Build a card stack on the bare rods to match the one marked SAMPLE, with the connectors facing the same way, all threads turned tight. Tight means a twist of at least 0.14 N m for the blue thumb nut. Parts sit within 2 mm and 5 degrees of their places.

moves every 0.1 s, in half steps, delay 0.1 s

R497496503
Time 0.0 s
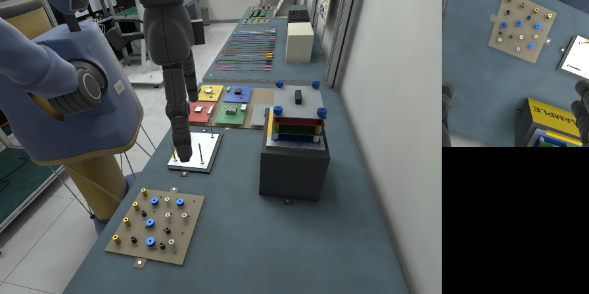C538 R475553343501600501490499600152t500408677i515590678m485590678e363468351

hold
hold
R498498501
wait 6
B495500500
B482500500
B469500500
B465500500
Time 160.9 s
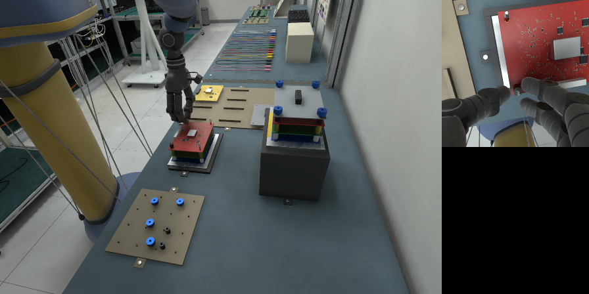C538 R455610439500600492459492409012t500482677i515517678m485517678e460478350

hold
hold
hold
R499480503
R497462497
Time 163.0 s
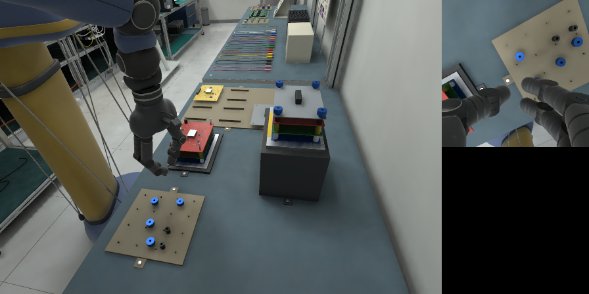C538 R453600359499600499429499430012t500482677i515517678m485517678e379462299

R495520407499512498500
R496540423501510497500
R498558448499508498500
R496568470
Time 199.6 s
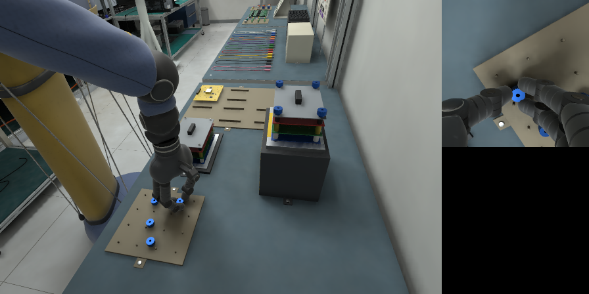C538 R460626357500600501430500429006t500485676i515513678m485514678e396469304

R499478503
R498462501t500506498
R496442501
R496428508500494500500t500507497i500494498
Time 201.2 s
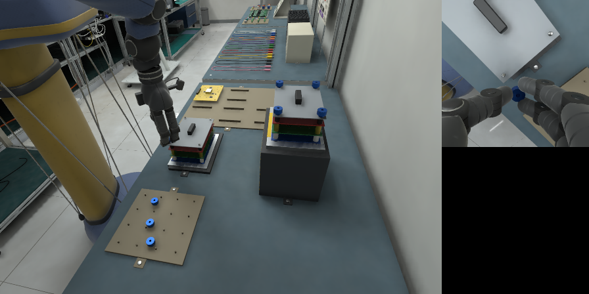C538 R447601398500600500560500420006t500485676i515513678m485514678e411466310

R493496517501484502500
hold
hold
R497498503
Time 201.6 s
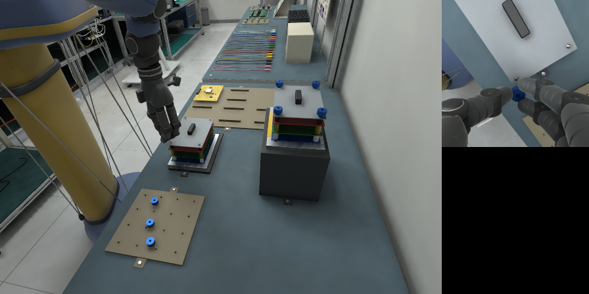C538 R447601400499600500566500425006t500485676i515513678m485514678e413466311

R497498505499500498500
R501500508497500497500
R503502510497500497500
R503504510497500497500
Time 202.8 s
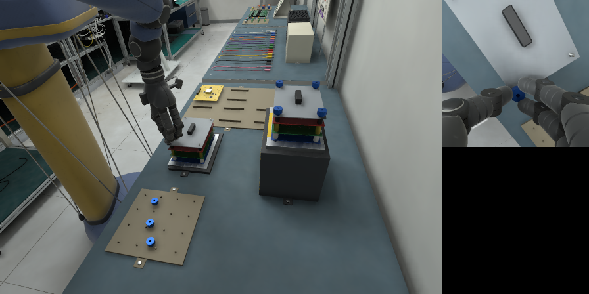C538 R448605403503600495566494425006t500485676i515513678m485514678e420469315

R499504503
hold
hold
R496498501
hold
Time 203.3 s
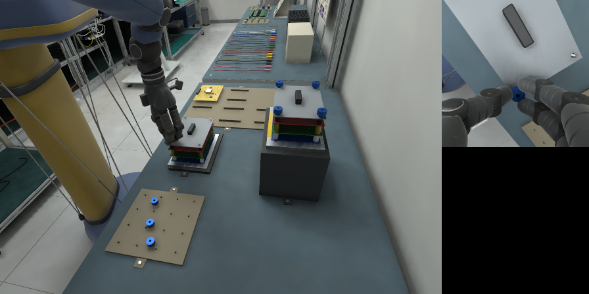C538 R448605403503600496566494425005t500485676i515512678m485514678e420469315

hold
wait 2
R498498501505510503500
R498498501510526505500
R498498501507556502500
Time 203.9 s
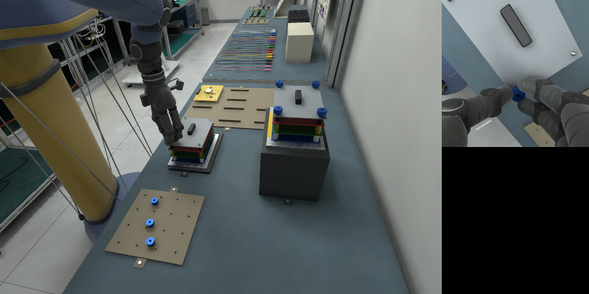C538 R448605403501600499559499419006t500485676i515513678m485514678e417469313

R501498502503582501500
R501498504500594500500e496504499
R501498504500594500500
R501498502500594500500
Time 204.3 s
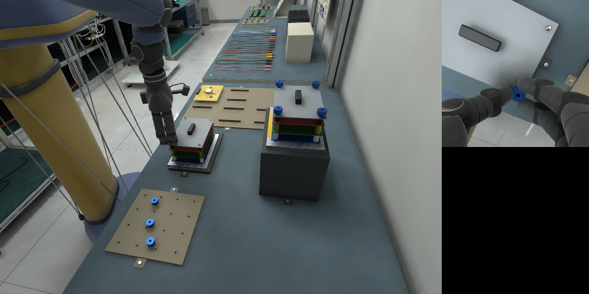C538 R449606403500600500497500400005t500485676i515512678m485514677e417470313

R500498500500594500500e493500498
R500498500500594500500
R501498502500594500500
R498498501500594500500
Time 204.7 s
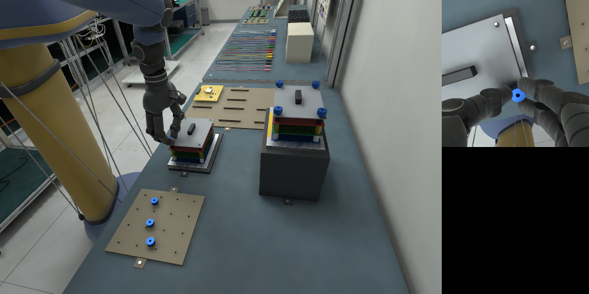C538 R449606403500600500432500427005t500485676i515512678m485514677e416470312

R498498501500594500500e489500493
R498498501500592500500
R498498501500594500500
R498498501500594500500e490500495
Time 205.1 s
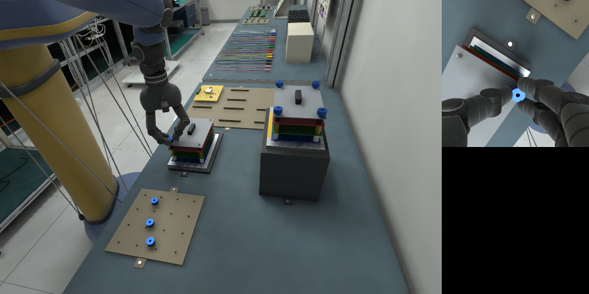C538 R450606402501600501401501489005t500485676i515512678m485514677e414471312

R498498501500594500500
R498498501500594500500
R496498499500594500500
R496498501500594500500e490500495
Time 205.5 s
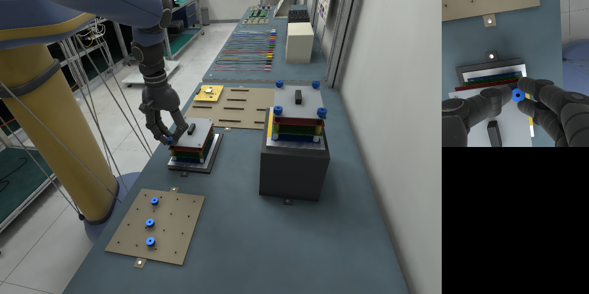C538 R449606402501600501417500556005t500485676i515512678m485514677e413472311

R496498501500594500500
R496496501500594500500
R496498501500594500500e493500498
R494498502500596500500
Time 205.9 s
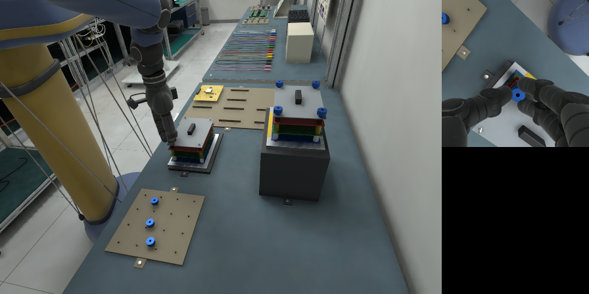C538 R449606401501600501475500597005t500485676i515512678m485514677e412472311

R494496502500594500500
R495498504500594500500
R495498504500594500500e495500497
R497496503500594500500
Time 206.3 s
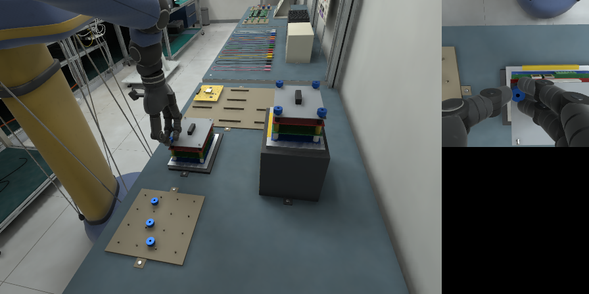C538 R448606402501600500545499589005t500485676i515512678m485514677e412472311

R497496503500592500500
R497498505500594500500
R497498505500594500500e501500502
R497496505500594500500t500504499i500496499m500496499
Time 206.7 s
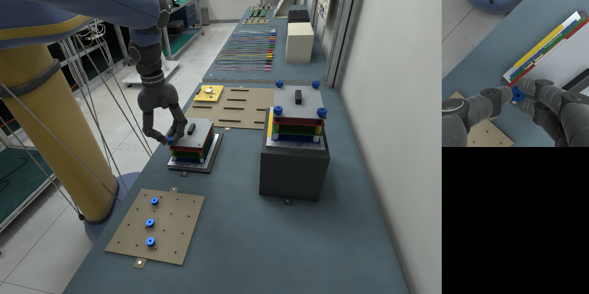C538 R448606402501600500592499538005t500485676i515512678m485514677e412473311

R497496505500594500500t500501500i500499500m500499500
R497498505500592500500t500499500i500501500m500501500
R497498503500562500500t500498500i500503500m500503500
R497498503500526500500t500497500i500503500
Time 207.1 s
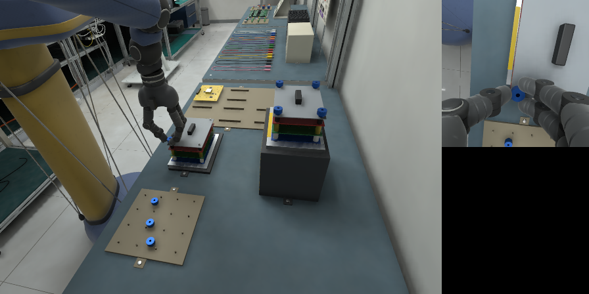C538 R448606403501600500597499478009t500483676i515513678m485516678e412474311

Ri500503500m500502500
Rt500500499
R498496501500496500500
R498496501500466500500e497490499
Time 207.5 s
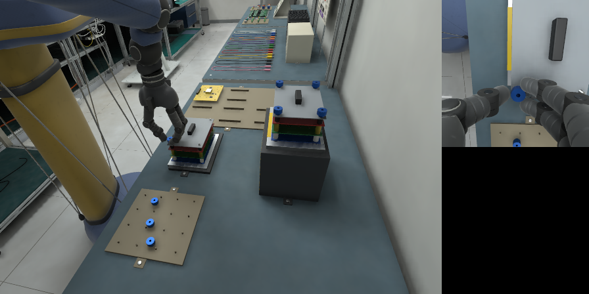C538 R448606403501600500597499476012t500482676i515516678m485517678e412474311

R498496501500430500500t500499501i500503500
R500494500500410500500t500499501i500502500
R497496499500406500500
R497496499500406500500t500499500i500501500m500501500e492494496
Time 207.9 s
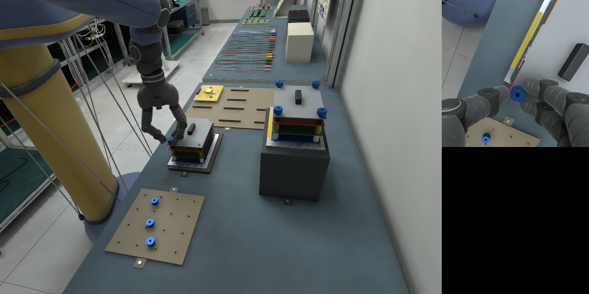C538 R448605402501600500593499536014t500481677i515518678m485517678e412473311

R499496498499406498500
R502496499499404498500
R500496500498404501500e499494498
R501498502498406501500
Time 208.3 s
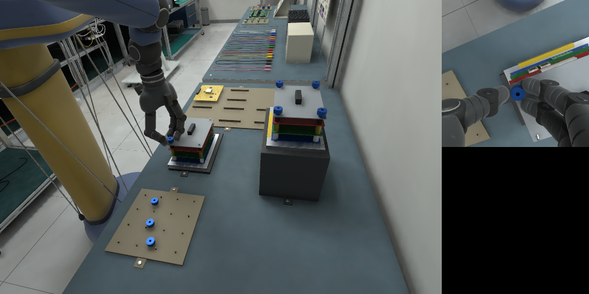C538 R448605401501600500546500589015t500480676i515519678m485518678e412472311

R503498503500406500500
R501498502500406500500
R501496502499406498500e494492494
R501496502499406498500
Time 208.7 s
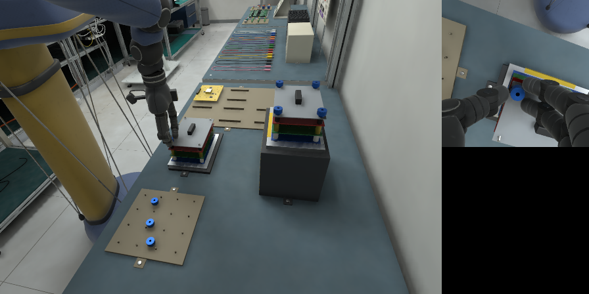C538 R449605401501600500477500597015t500480676i515519678m485518678e413472311

R499496504500406500500
R499496504500406500500
R499498504500404500500e500494500
R499498504500404500500
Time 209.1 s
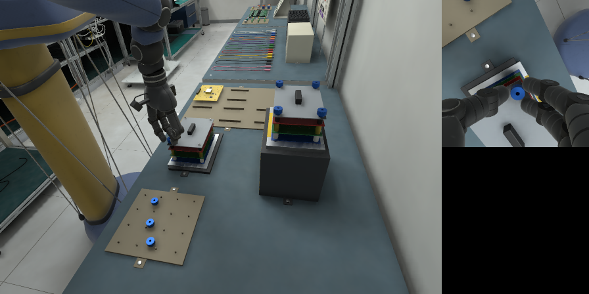C538 R449605402501600501418500557015t500480676i515519678m485518678e413471311

R499496504500406500500
R497498505499406498500
R497498505499406498500e502492499
R497496505500406500500
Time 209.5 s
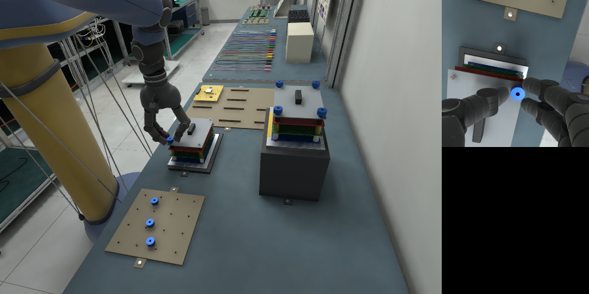C538 R449605402501600501401501489016t500480676i515519678m485518678e414470312

R497496505500406500500
R497498503500404500500
R497498503499406498500
R495496504499406498500e500492500
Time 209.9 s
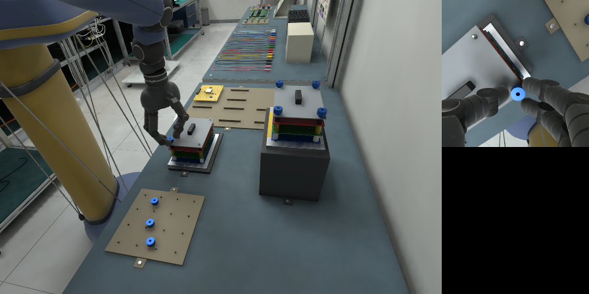C538 R449605403501600501432501427016t500480676i515519678m485518678e415470312

R495496504500406500500
R497496503500406500500
R495498504500406500500
R494500502500406500500e497496499
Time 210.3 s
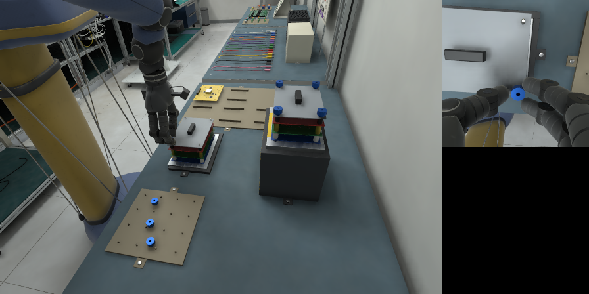C538 R449605403500600501497501400016t500480676i515519678m485518678e416470312

R494500502500404500500t500502500i500497500m500498500
R496498501499404498500t500505500i500494500m500495500
R496498499499406498500
R496500499500420500500t500505500i500494500m500499500e496496499
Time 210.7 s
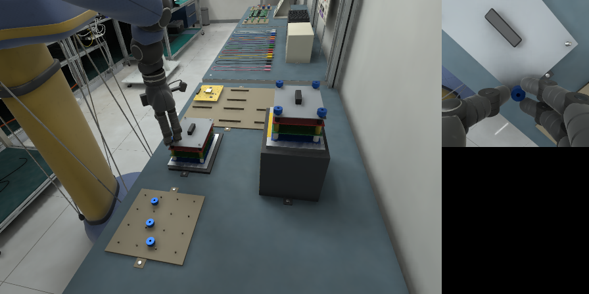C538 R448605403501600500564500423009t500484677i515515679m485515678e416469312

R496500501500458500500t500501500i500498499m500499500
Rt500503498i500496498m500498499
Rt500506497i500494497m500495498
Rt500505498i500495498m500496499
Rm500497499
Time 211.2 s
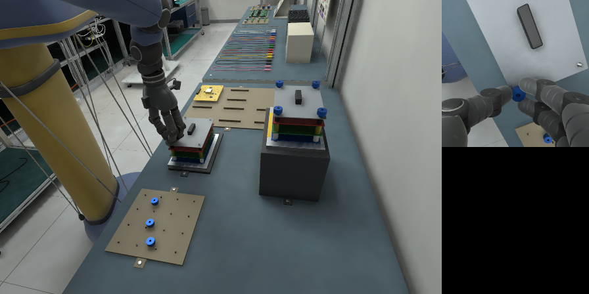C538 R448606403501600500577500436006t500485676i515514678m485514678e416469313

R499496503498502501500
R499496503500532500500
R499498503500570500500
R501498502500590500500
R501498502500594500500t500506498i500495498m500496499e496500499
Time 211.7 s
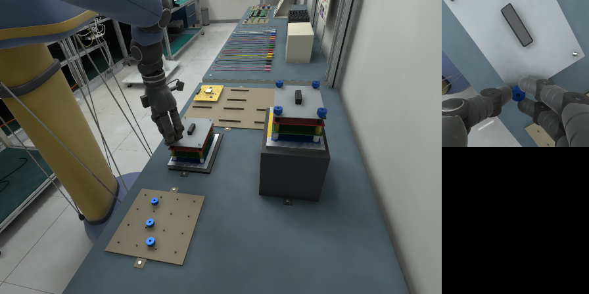C538 R448606403500600500551500414006t500485676i515513678m485514678e416470313

R501498502500596500500
R501498502500594500500t500507497i500495498m500496498
R501498502500596500500
R501498502500596500500e496500499
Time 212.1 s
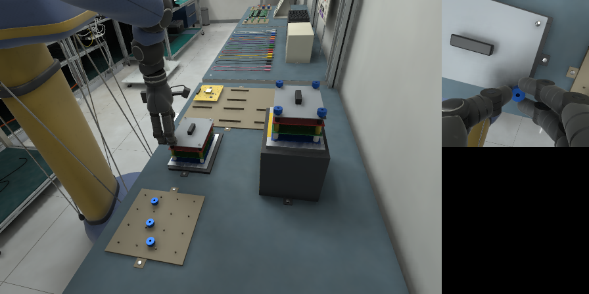C538 R449606403500600500482500402006t500485676i515513678m485514677e416470312

R500498500500594500500
R500496500500594500500
R500496500500594500500
R499498498500596500500e491500497
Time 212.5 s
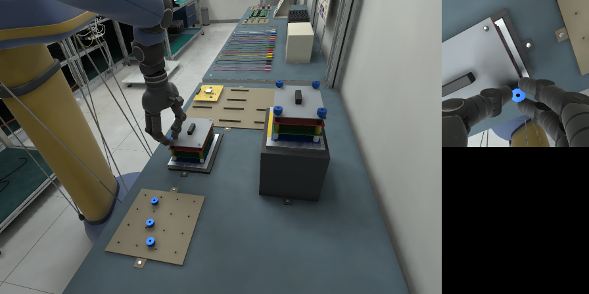C538 R449606403500600501422501438006t500485676i515513678m485514677e415471312

R497496499500596500500
R497496499498596501500
R497498499498596501500
R497496499500592500500e491498497
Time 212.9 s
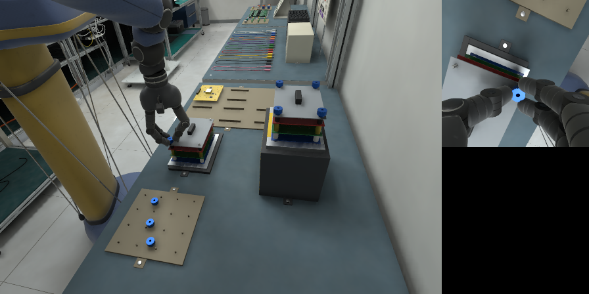C538 R450606402501600501400501506006t500485676i515513678m485514677e414472312

R496496499500594500500
R496498499500594500500
R496496499500596500500
R496496501500594500500e493500498
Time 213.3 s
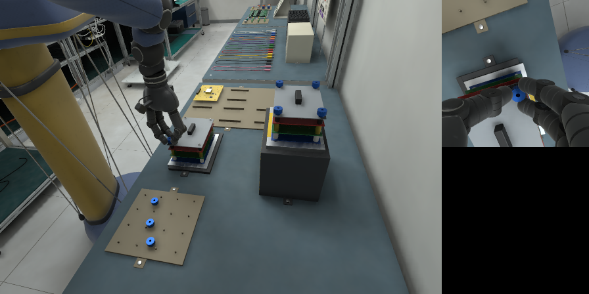C538 R449606402501600501428500570006t500485676i515513678m485514677e412472311

R496498501500594500500
R494496502500594500500
R494496502500594500500e493500498
R494496502500596500500
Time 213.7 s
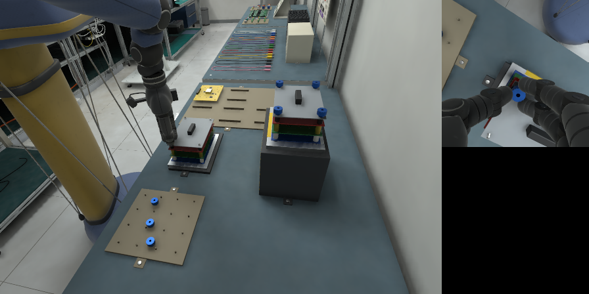C538 R449606401501600500491500600006t500485676i515513678m485514677e412472311

R495496504500596500500
R495496504500596500500
R497496503500596500500e498498501
R497496503500594500500
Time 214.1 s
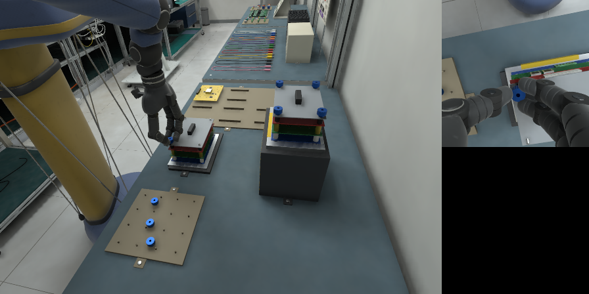C538 R448606402501600500560499580006t500485676i515513678m485514677e412473311

R497496505500594500500
R497496505500594500500t500505498m500496499
R497496505500594500500t500502499i500498499m500498499
R497496505500596500500t500499500i500501500m500501500e498500501
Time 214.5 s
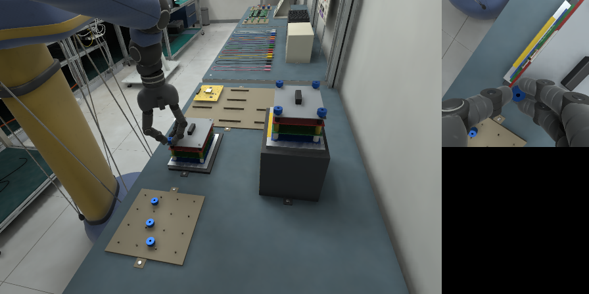C538 R448606402501600500598499521006t500485676i515513678m485514677e412474311

R497496505500580500500t500498500i500502500m500502500
R499496503500544500500t500497500i500503500m500503500
Rt500498500
hold
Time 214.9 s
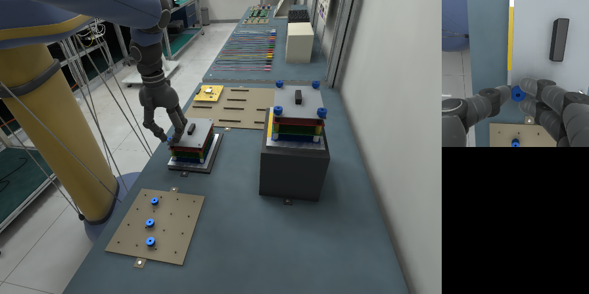C538 R448606402501600500597499475011t500482676i515515678m485517677e413474311

Rm500499500
R499498503500484500500m500499500
R498496501500448500500
R497496499499418498500i500502500m500501500e490494495
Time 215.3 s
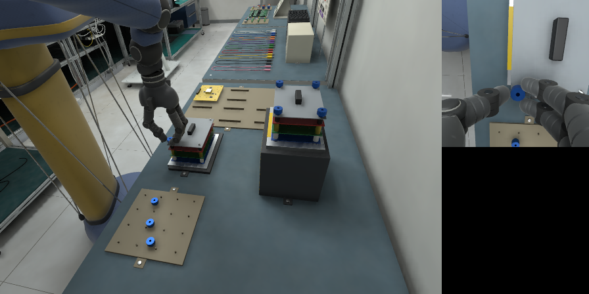C538 R448606402501600500599499485012t500481676i515517678m485517677e412474311

R497496499499408498500t500499500
R498494501500406500500
R498496501498406501500e496494495
R500496500500404500500
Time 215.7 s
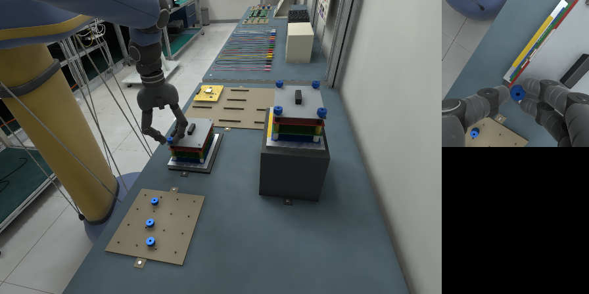C538 R448605402501600500585499552014t500481676i515518678m485517677e412473311

R500496500500406500500m500501500
R500498500500406500500e495494497
R500498500500406500500
R503496501499406498500
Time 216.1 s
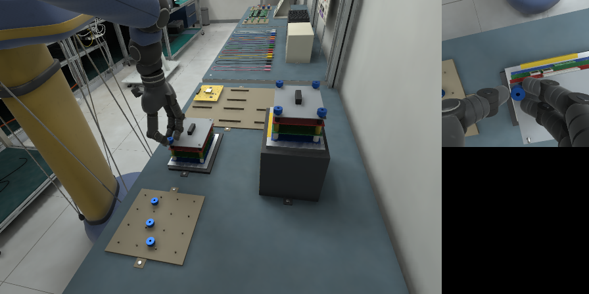C538 R448605401501600500529499596015t500481676i515518678m485518677e412472311

R501496502499406498500
R501496504500404500500e500494500
R501498504500406500500
R501498504499406498500
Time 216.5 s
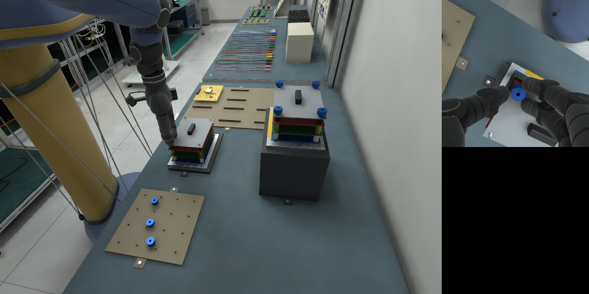C538 R449605402501600501459500591015t500481676i515518678m485518677e413471311

R497498503499406498500
R497496503498404501500e504494501
R499496504498404501500
R502496506500406500500
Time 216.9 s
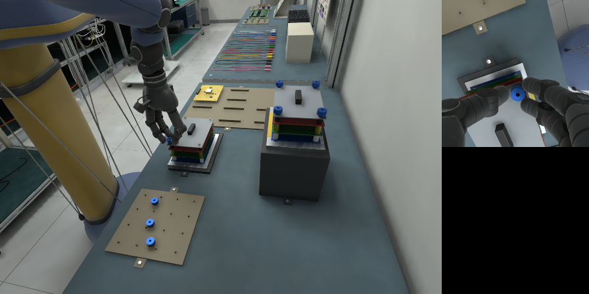C538 R449605402501600500409501542015t500481676i515518678m485518677e414471311

R497498505500406500500e497498499
R497498505500406500500
R497498505499404498500
R496498506500404500500e499496498
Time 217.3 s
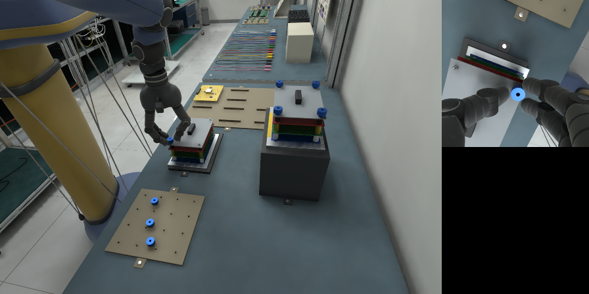C538 R450605403500600501404501472015t500481676i515518678m485518677e415471312

R495496504500406500500
R497496503500406500500
R495498504500406500500e497496497
R495498504500406500500
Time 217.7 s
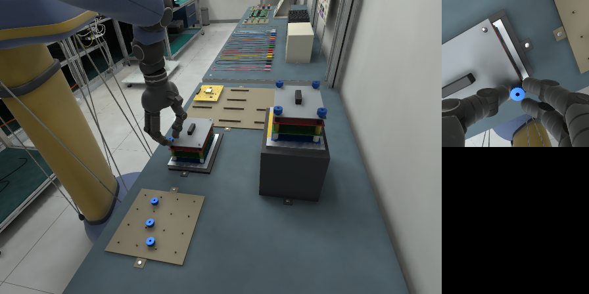C538 R449605403500600500446500416015t500481676i515518678m485518677e416470312

R495496504499404498500
R494498502500406500500e497494497
R496498501500406500500
R498498501500406500500t500504500i500495500m500496500
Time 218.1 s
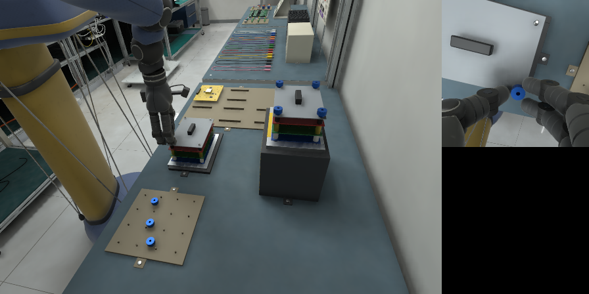C538 R449605403500600500515500401015t500481676i515518678m485518677e417469313

R494500502500406500500e495498497
R494500502500408500500t500504500i500495500
R496498501500438500500t500499500i500495500m500496500
R498498501500476500500t500499500i500499499m500501500
